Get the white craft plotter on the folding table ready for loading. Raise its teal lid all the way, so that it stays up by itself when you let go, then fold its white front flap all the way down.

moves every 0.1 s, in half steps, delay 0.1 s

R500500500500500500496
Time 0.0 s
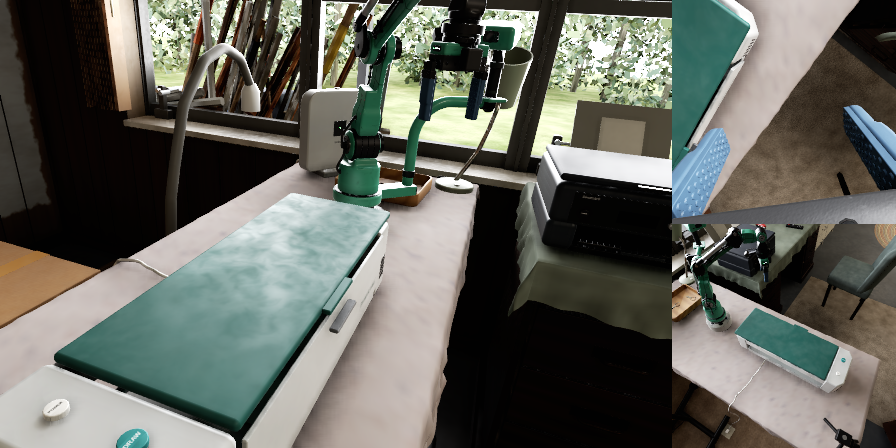C523 R544527417500600500591500541076

R494508491498502506500
R486520475495504514489
R480530460489508522500
R474540448487510528484
R473544442486512532500
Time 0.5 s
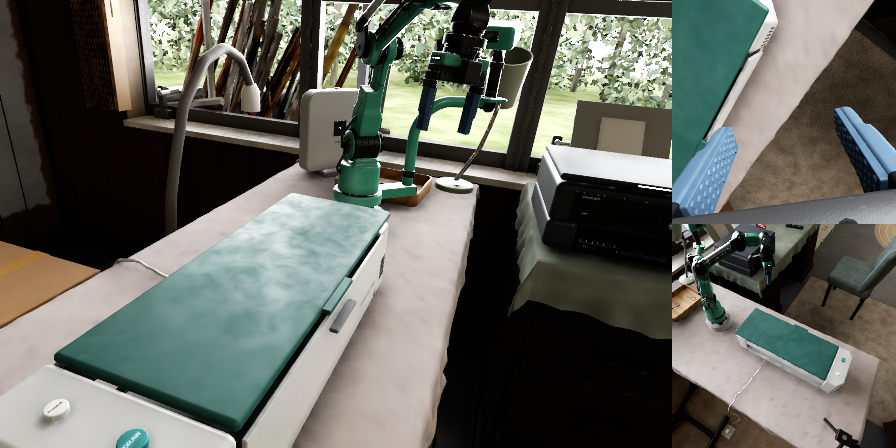C523 R541531410488599495592513537059

R474544441485512534493
R476544439485512534500
R476542442484512531494
R476540442484510531500
R476540442486510532493
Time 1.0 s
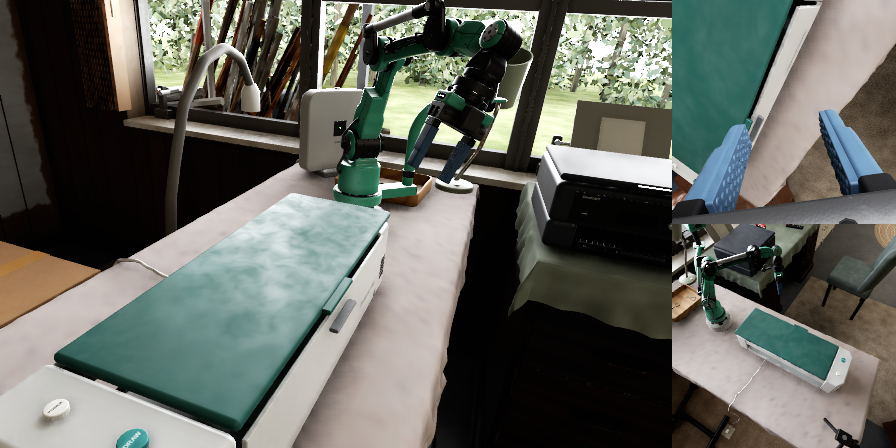C523 R534543395459590485587544523046

R476542442486512532500
R476542442485512534495
R473540442485512534500
R471540446484512531500
R466540445483512532500
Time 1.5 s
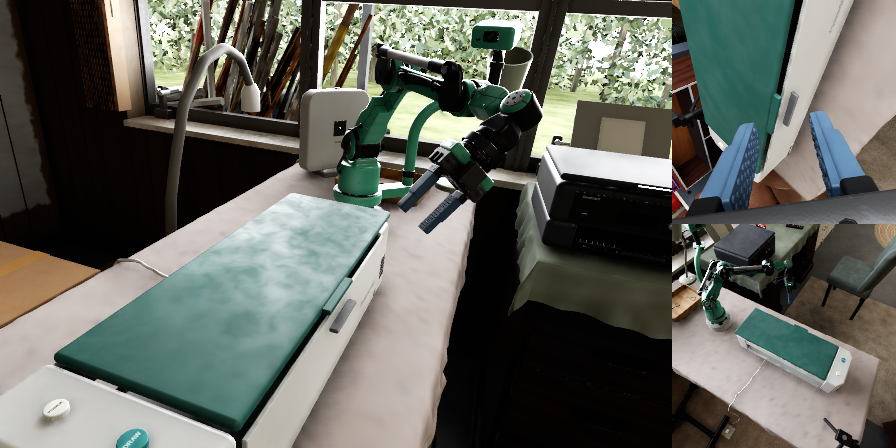C523 R527554379432571480571570507034

R464540448485510534500
R460538453486510532500
R452536457486512532500
R454528468487510528500
R460520480489508522500
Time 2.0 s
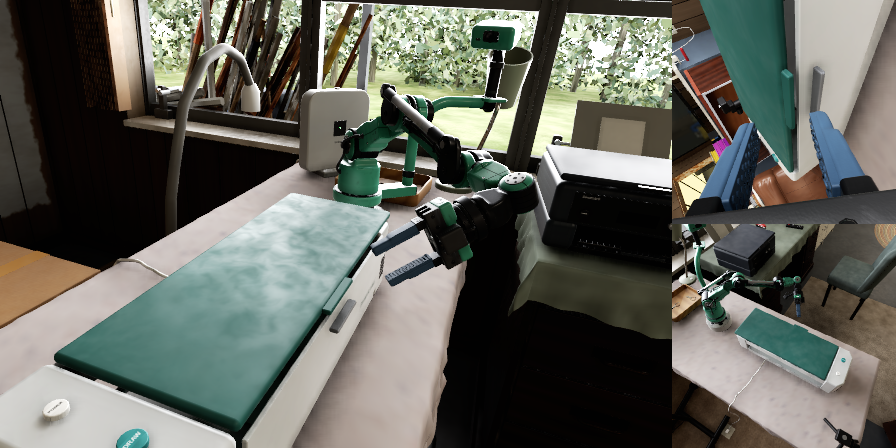C523 R516564367413545481547587490034

R473512490495504514500
R488504496498502506500
R498500499499500502500
hold
R500500500
R492504497
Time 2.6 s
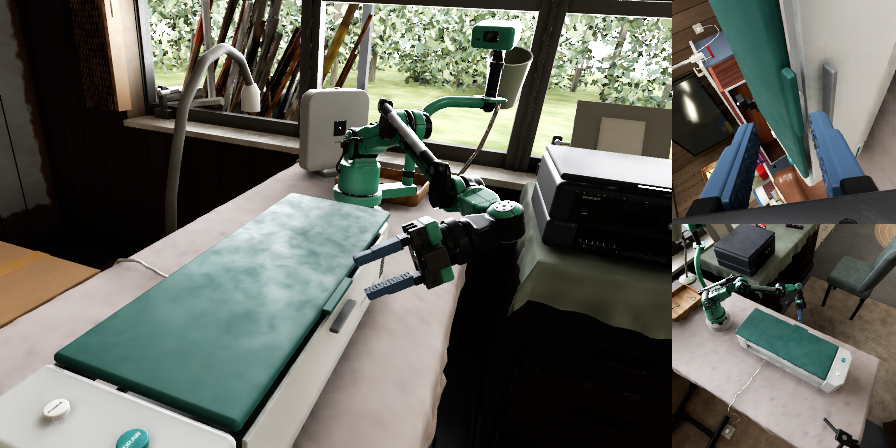C523 R512566365409536481539591485034

R480508493
R473510492
R475510494
R479510494
R484508498
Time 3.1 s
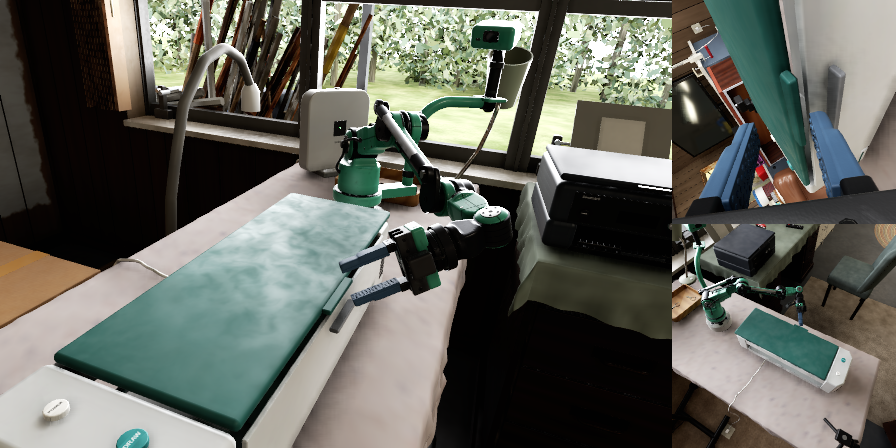C523 R507568363409537481539591485034

R491502498
R496496499
R496490499
R496486502
R492476504
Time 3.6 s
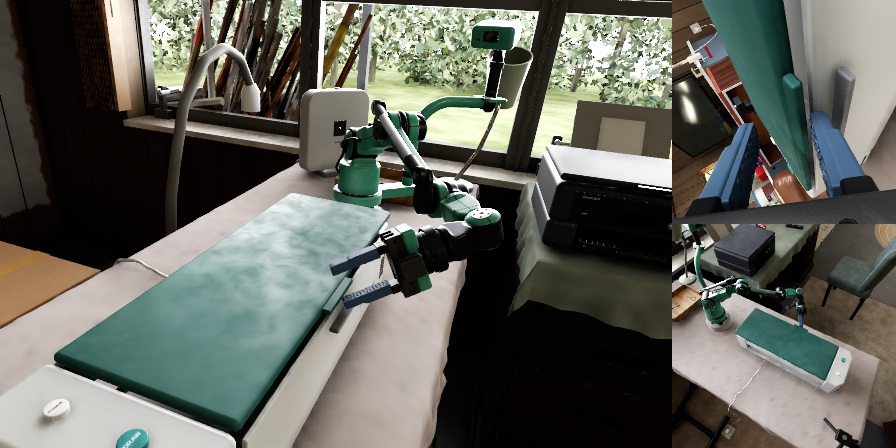C523 R505568363409537481540591485034

R485462506500500500500
R477444508500500497500
R473428510498500493500
R466414512496500489500
R458410516494500488500
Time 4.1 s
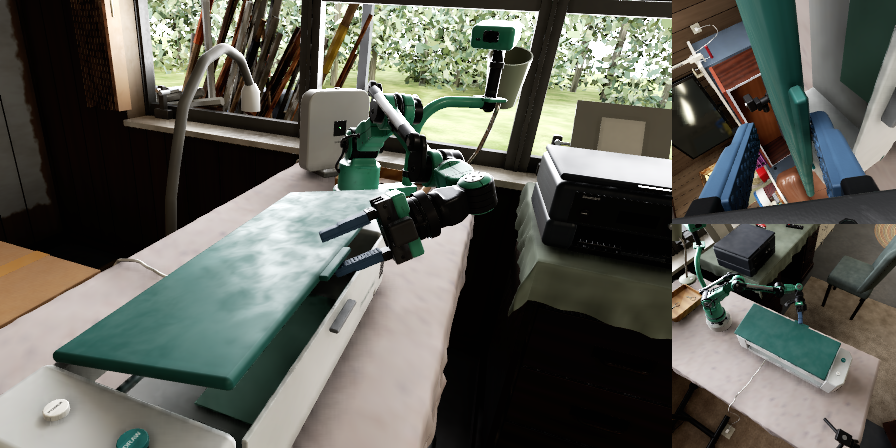C523 R501556364410539481542589484034

R447412520494500485500
R439418524493500482500
R431426528493500482500
R423434530493500482500
R416444532493500482500
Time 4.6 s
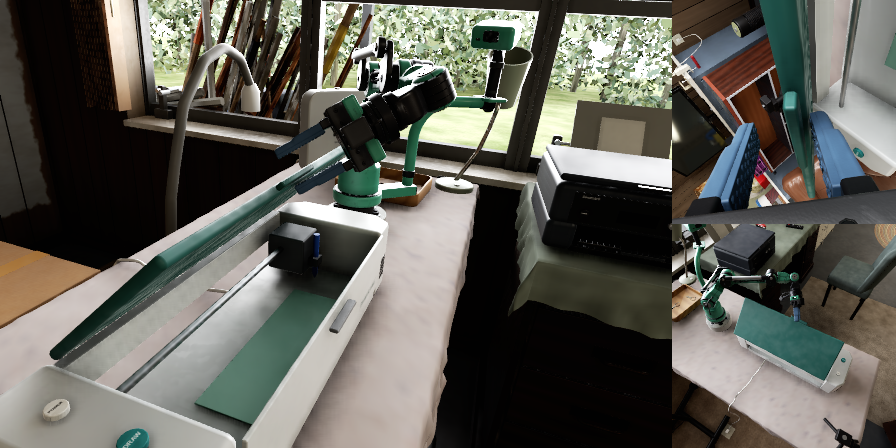C523 R487535370417551478555581479034

R411454536494500485500
R408466536494500488500
R402474537496500489500
R406486535
R419496532
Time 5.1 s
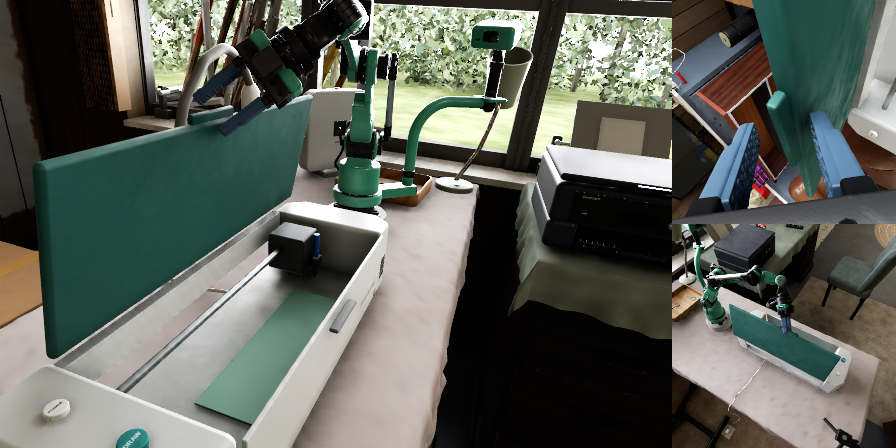C523 R463523379425561475566571475034

R432502527
R448506519
R466506512
R482504507
R492502504
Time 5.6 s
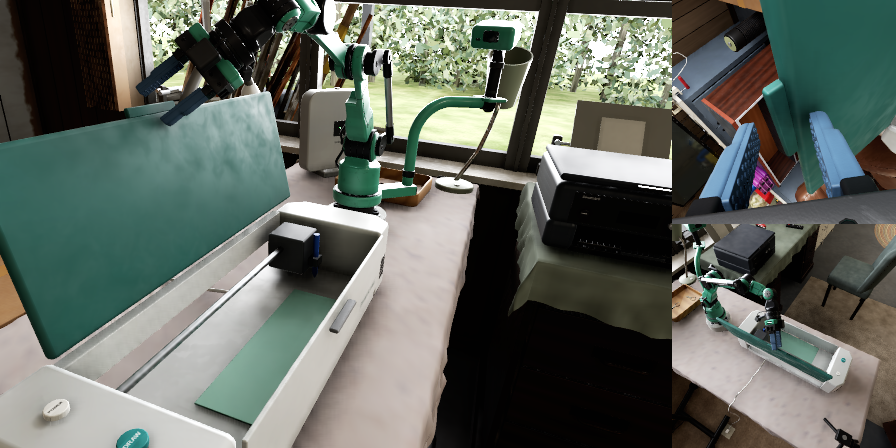C523 R446524385425561475566571475034

hold
hold
R512500497501502498500
R530498493501502496500
R556500489499502494500
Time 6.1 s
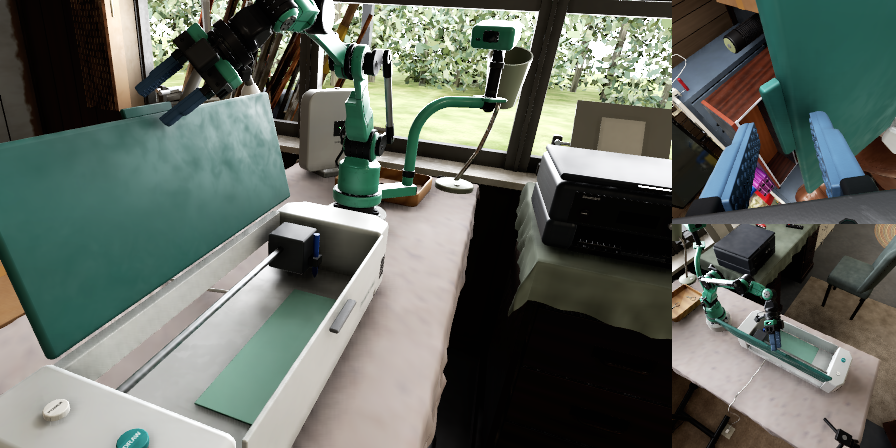C523 R447524385426562475567570475034

R574506491499502492500
R589518494500504490500
R597526497501504488497
R598534503501502488497
R600540507501502486500
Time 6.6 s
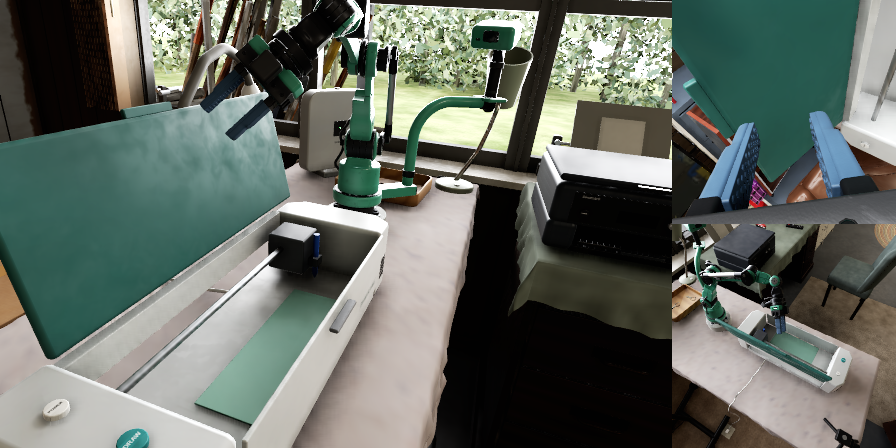C523 R469528384430568477572564473034

R594544508501504486500
R593546509500504487494
R593550512500504487500
R588554513502504487497
R585558514502502487500
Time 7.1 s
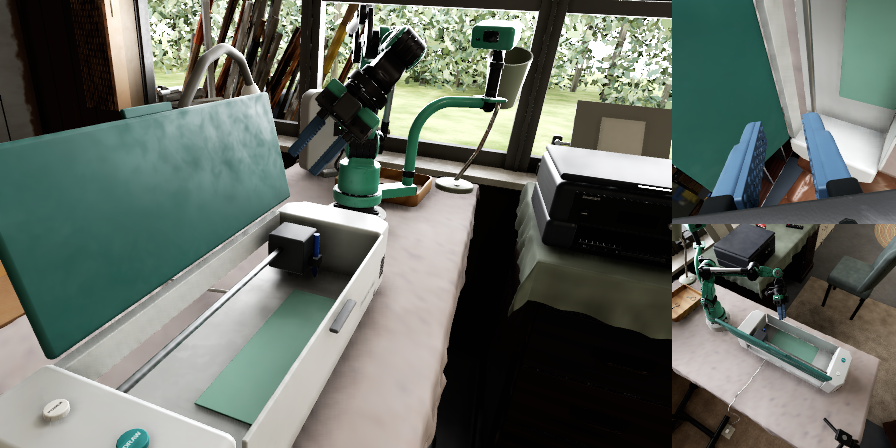C523 R494540386438575479578556471022

R585562514501502486500
R580568513500504487500
R573572512501504488500
R559574512501502488500
R547574508501502488500
